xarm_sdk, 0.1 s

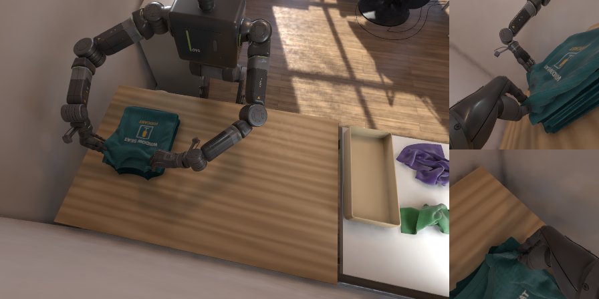R 564 -368 114, 5 55 -83, 24 -82 -53, 0, tips 15 40 125, 23 53 127, 2 49 126, -12 47 121, -28 49 109. L 568 -102 113, 18 -53 -83, 3 84 -54, 0, tips 16 -36 126, 21 -51 126, 9 -51 127, -13 -47 122, -28 -49 109. Base. Camera 840 287 1070, -39 -11 -92, -24 97 -1
right.set_servo_cartesian([563.6, -368.1, 113.6, -147.8, -9.9, 10.0])
right.set_gripper_position(0)
right.move_thumb(15.4, 40.0, 124.6)
right.move_index(22.7, 53.1, 126.5)
right.move_middle(1.7, 49.3, 125.6)
right.move_ring(-12.3, 47.1, 121.1)
right.move_little(-28.0, 48.6, 109.3)
left.set_servo_cartesian([568.2, -101.9, 113.1, -147.0, 10.0, -175.8])
left.set_gripper_position(0)
left.move_thumb(15.8, -36.3, 125.6)
left.move_index(21.0, -50.8, 125.8)
left.move_middle(8.6, -51.2, 126.6)
left.move_ring(-12.9, -46.9, 122.1)
left.move_little(-27.9, -49.0, 109.2)
base.move(0.0, 0.0, 0.0)

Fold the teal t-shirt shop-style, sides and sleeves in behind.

right.set_servo_cartesian([563.4, -366.1, 113.0, -147.8, -10.0, 10.0])
right.move_thumb(20.2, 77.1, 103.9)
right.move_index(18.8, 28.1, 114.9)
right.move_middle(4.7, 38.8, 119.8)
right.move_ring(-12.4, 47.2, 121.2)
right.move_little(-27.9, 49.4, 109.3)
left.set_servo_cartesian([569.3, -98.2, 111.3, -146.5, 9.2, -176.2])
left.move_thumb(20.2, -77.4, 104.2)
left.move_index(18.6, -26.9, 113.8)
left.move_middle(4.7, -38.2, 119.9)
left.move_ring(-12.9, -47.2, 122.0)
left.move_little(-27.6, -49.8, 109.2)
base.move(-0.2, -0.1, 0.0)
